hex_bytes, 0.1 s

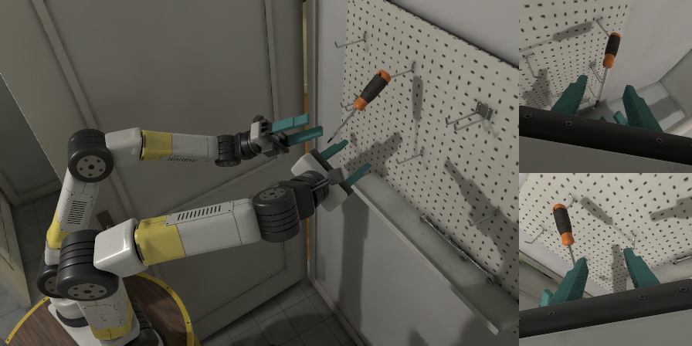R 138 647 691, 61 25 75, 61 46 -64, 55. L 67 688 854, 86 -46 -24, -51 -81 -28, 55. Camera 2135, -6 70 71, 100 9 0

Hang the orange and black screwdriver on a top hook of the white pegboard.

done
